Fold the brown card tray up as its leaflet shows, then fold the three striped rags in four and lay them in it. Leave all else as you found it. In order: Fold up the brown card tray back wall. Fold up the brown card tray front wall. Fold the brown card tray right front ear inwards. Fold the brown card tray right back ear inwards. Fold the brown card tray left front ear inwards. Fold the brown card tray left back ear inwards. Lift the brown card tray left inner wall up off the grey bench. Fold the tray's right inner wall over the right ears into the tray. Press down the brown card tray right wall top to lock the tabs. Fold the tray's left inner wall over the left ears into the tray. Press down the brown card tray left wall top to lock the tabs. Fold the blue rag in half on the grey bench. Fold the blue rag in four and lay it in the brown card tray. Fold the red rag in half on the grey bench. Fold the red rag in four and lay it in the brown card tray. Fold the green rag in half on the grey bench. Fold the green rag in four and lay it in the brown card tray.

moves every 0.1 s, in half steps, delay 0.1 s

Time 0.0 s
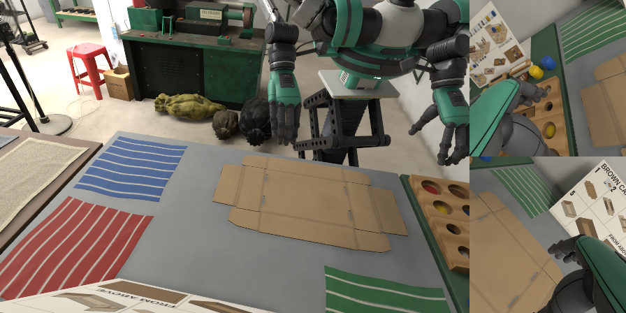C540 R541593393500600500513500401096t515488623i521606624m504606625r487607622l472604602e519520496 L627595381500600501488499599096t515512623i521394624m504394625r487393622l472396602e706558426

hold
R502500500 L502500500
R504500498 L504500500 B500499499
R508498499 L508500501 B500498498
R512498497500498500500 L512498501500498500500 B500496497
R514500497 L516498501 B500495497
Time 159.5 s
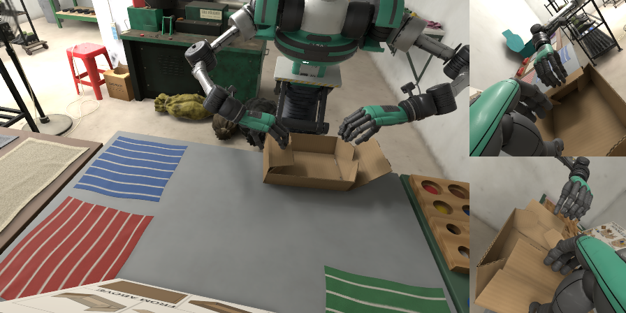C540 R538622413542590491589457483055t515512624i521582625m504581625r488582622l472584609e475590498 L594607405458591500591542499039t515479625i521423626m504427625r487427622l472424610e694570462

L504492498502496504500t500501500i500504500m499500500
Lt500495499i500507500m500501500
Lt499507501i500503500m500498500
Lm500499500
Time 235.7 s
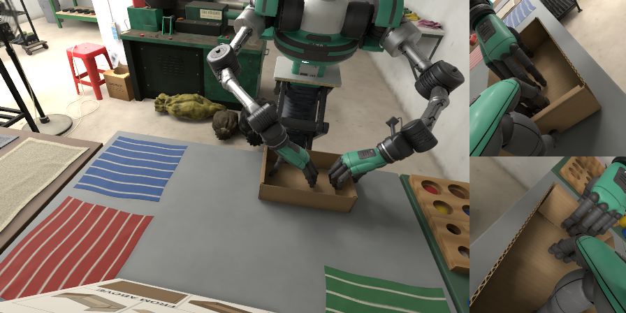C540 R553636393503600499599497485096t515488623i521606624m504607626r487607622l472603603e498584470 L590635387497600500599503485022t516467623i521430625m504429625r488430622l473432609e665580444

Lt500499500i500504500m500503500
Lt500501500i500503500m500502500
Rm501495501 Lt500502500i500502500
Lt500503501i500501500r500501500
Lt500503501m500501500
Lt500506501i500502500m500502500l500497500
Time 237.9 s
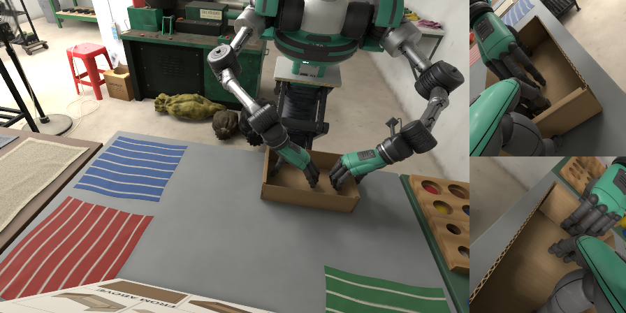C540 R554637393503600499599497485096t515488623i521606624m504610625r487607622l472603603e498584470 L590636387498600501599502485026t515473624i521432626m504432625r488433622l472431609e665580445

Rm501487502 Lt500496500r500501500l500505500
Rm501486502 Lt500501500i500501500m501500500l500502500
Lt501487496i500509498m500504499r500504499
Rt501500499m501485502 Lt502473490i500517495m500508497r500506498
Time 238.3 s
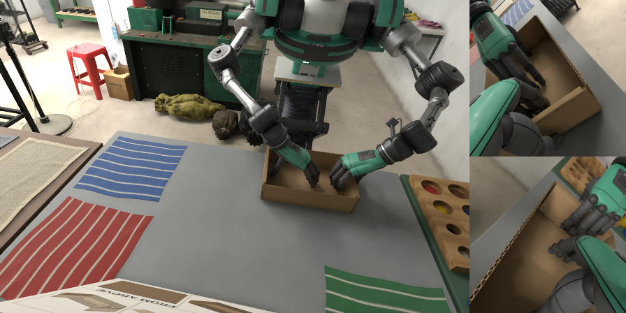C540 R554637393503600499599497485096t515488623i521606624m504609624r487607622l472603603e498584470 L590636387498600501599502485024t515471624i521431626m504431625r487433622l472435609e665580445

Rt501498499 Lt504464483i499522492m500511496r500507498
Rt500497498m500484502 Lt504466484i499520493
Rt500499501m500484503 L502504498t504466484i499520493m501510497l500501500
Rt500501501 L502504498
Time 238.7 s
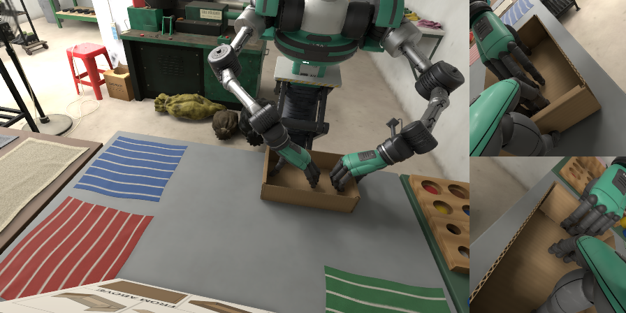C540 R554637393503600499599497485096t515486621i521606624m504608624r487607622l472603603e498584470 L591637387498600501599502485016t515466623i521435624m504435624r487435621l472435609e665580445

Rm501484503 L500502498t504469486r501505499
Rm501484503 Lt504470486i499519494m500509498r501505499l500502500
L500500498
Li499517494m500508498r500504499l500503500
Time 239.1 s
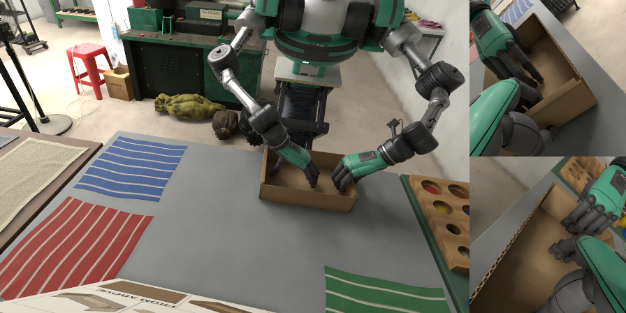C540 R554636393503600499599497485096t516487623i521606624m504604625r487607622l472603603e498584470 L591637387499600501599502485004t515459621i520440624m504439623r488439621l472437609e665580445

Rm500488502 Lt504474487i500519493m500508497l500503500
L500498498
Rm500489502 Lt504473486m500509497
hold
Rm500490502 Lt504472486i498520492m501510497l501502500
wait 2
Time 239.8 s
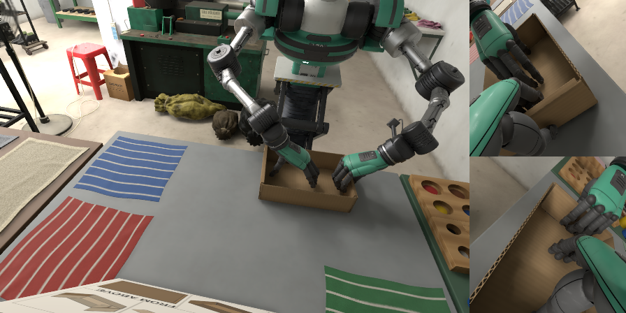C540 R554637393503600499599496485096t516487623i521606624m504605625r487607622l472603603e498584470 L591637387498600501599502485003t516459622i522441625m505440625r488440621l473440609e665580445

Rm499491502
Lt503471485m500510495
hold
hold
Rm500492502
hold
hold
Rm499493502
hold
Lt503472485m500511494l499502499
Rm499493502
hold
Rm499494502
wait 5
Rm500495501
Lt503473486m501512494r501503499l501502500
Lt502480491i499514495m501508496r500502499l501501500
Lt500494498i499504499m500503499r500501500
Lt500501500i500499500m500499500r500499500l499499500
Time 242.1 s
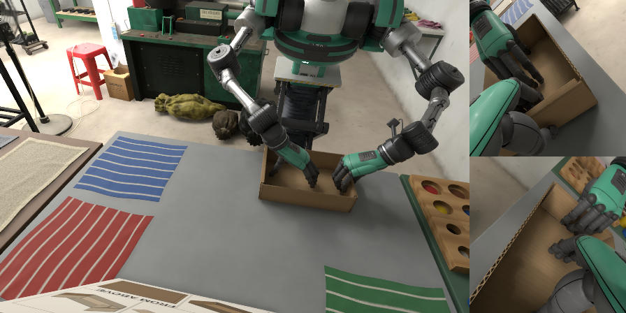C540 R553637393503600499599497485096t516487623i521606624m504606625r487607622l472603603e498584470 L591637387499600501599502485004t515460623i522441625m503440624r488440621l472440609e665580445

Rm499495502 L502500498t500501500i500499500m500499500r500498500l499498500
Lt500501500i500498500m500498500r500497500
Lt500502500i500498500m500498500r500497500l500498500
L500500498t500509500i500494499m500494499r500494500l500492500
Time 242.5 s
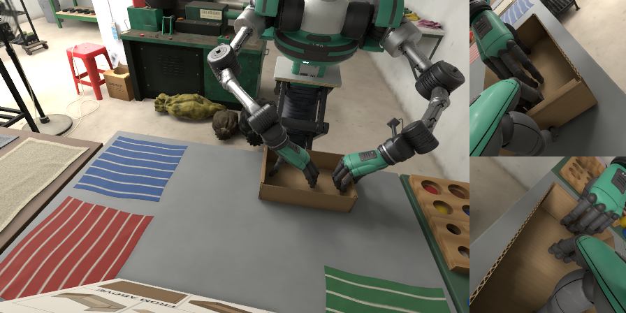C540 R553637393503600499599497485096t515487623i521606624m504606625r487607622l472603603e498584470 L591637387499600501599501485009t515462623i522437626m503437625r488437621l471438609e665580445

Lt500510501i500493499m500492500
Lt500509501i500495500m501494500r500497501l501494500
Lt500505501i500499501m501499501
Rm499495502 Lt500503501
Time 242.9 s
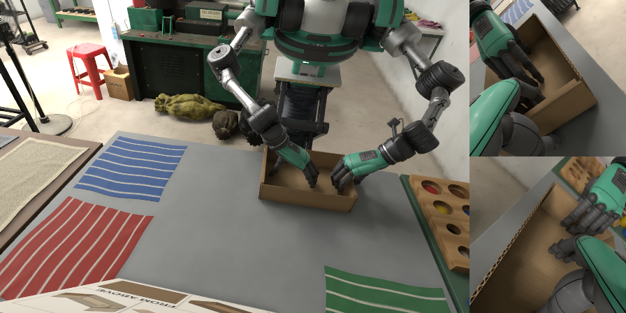C540 R553637393503600499599497485096t515487623i521606624m504606625r487607622l472603603e498584470 L592636387499600501599501485026t515472624i522432626m504431625r488432622l472430609e666580445

Rm499495503
Lm500501500
L498500498
L498496498
L500484498
L500470498
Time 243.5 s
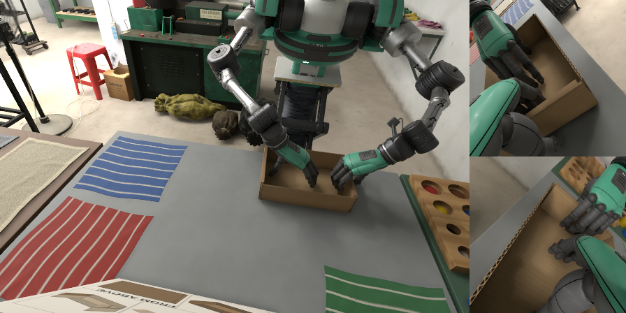C540 R553636393503600499599497485096t515487623i521606624m504606626r487607622l472603603e498584470 L591636387499600501599501485026t515474625i522433626m504432625r488432622l473430609e665580445

L500464498
Rm499496501 L500462498
L500462498e506478496
L500462496
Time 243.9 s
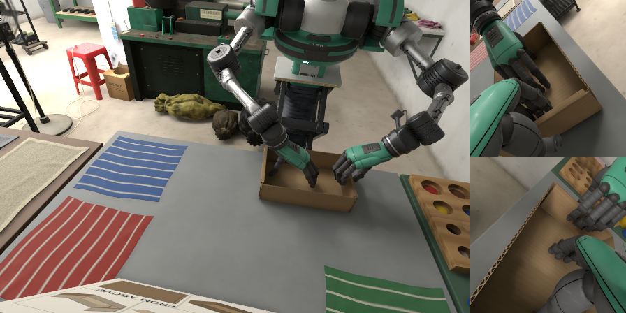C540 R553636393503600499599497485096t515487623i521606624m504606626r487607622l472603603e498584470 L591628387499600501599501485026t515474625i522433626m504432625r488432622l473430609e667576444

L500464498
L500468498
L500480498
L500492498
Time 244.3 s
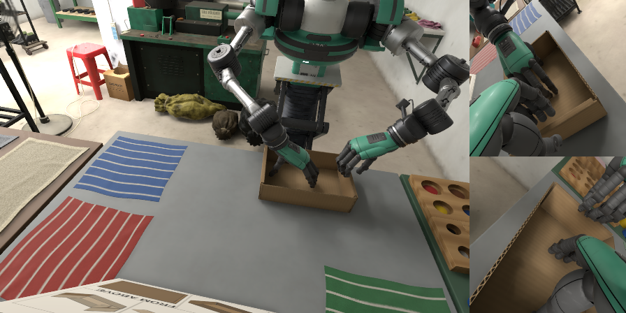C540 R553637393503600499599497485096t515487623i521606624m504606625r487607622l472603603e498583471 L591621387499600501599502485026t515474625i522433626m504432625r488432622l473430609e668574444

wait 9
Rm500497501
hold
hold
hold
Rm499496502
hold
hold
hold
hold
Lt500495500i499505500m500503500r500504500l500504500
Rm499496502 Lt500494500i499506500m500505500r500505500l500505500
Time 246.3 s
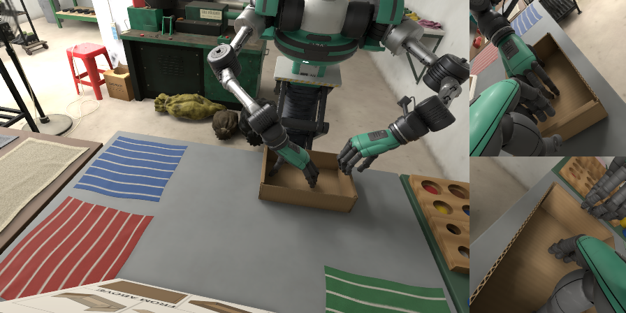C540 R553637393503600499599497485096t516487623i521606624m504607625r487607622l472603603e498583471 L591620387499600501599502485026t515474625i522433626m504432625r488432622l473430609e668574444

Rm499496502 Li500507500r500505500l500505500
Rm499496503 Lt500495499i500507499m500505500r500505500l500505500
Lt500495500i500507500m500505500r500505500l500505500
Li500506500m500505500r500505500l500505500
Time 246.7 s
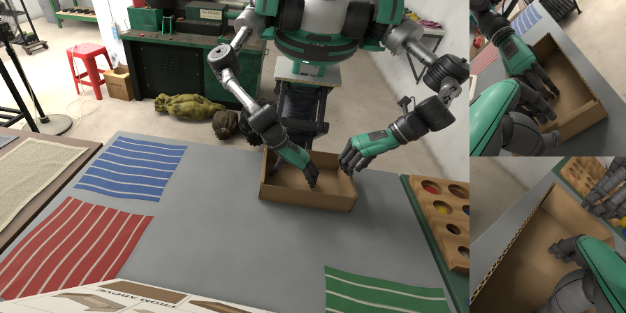C540 R553637393503600499599497485096t516487623i521606624m504606625r487607622l472603603e498583471 L591620387499600501599502485012t515467624i521441625m504438625r488439622l473437609e668574444

Lt500497500i500505500m500505500r500505500l500505500
Lt500495500i500506499m500505500r500505500l500505500
Lt500495500m500505500r500505500l500505500
Lt500495500m500505500r500505500l500505500
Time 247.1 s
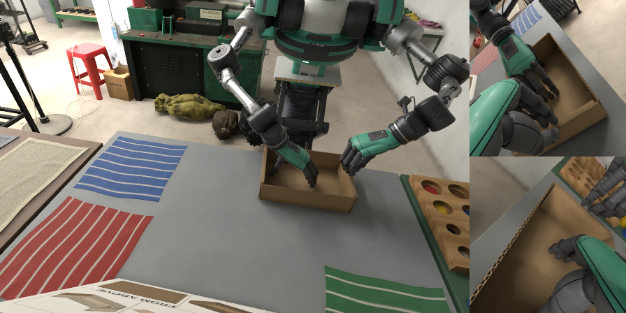C540 R553636393503600499599497485096t516487623i521606624m504606626r487607622l472603603e498583471 L591620387499600501599502485001t515462625i521448625m504445625r488445622l473443609e668574444

Rm499497501 Lt500498499m500501500
Lt501487495i499507497m500503498
L502500496t503474488i499514494m500506496
Li499514494m500506497
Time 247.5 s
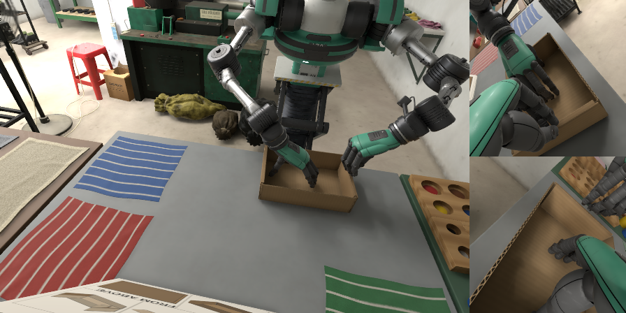C540 R553637393503600499599497485096t516487623i521606624m504606626r487607622l472603603e498583471 L591620387499600501599502485000t515458624i521449625m504448624r488449622l473447609e668574444

Lt502486495i499509497m500503500
Lt501498499i497503499m500500501
L502502498t501503501i497501500m500499501
Lt501502500i499502499
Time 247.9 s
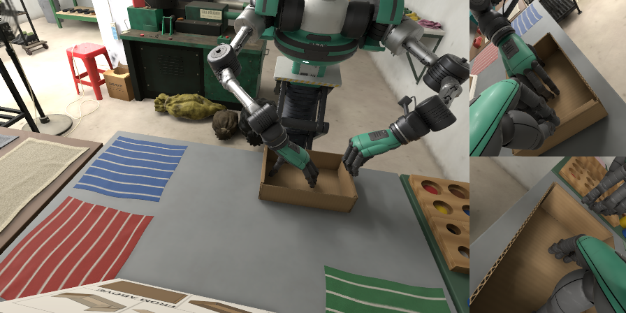C540 R553637393503600499599497485096t516487623i521606624m504606625r487607622l472603603e498583471 L592620387499600501599502485000t514454623i523449626m504448625r488449622l473447609e668573444

hold
L500504498i500502499m500500499
Rm499496501 L500508498
L500510496
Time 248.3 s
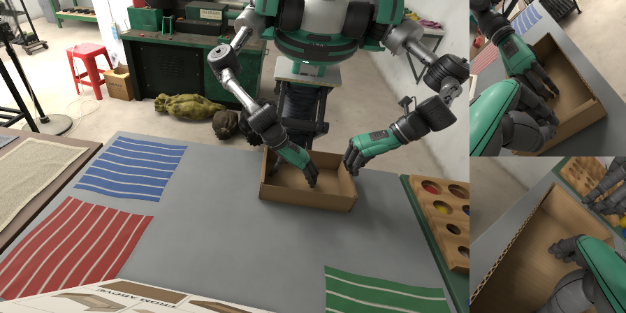C540 R553637393503600499599497485096t516487623i521606624m504606625r487607622l472603603e498583471 L592621387499600501599502485000t513457623i522449625m504448625r488449622l473447609e668574444

L500512496
L500510498
L500512498
L500516498
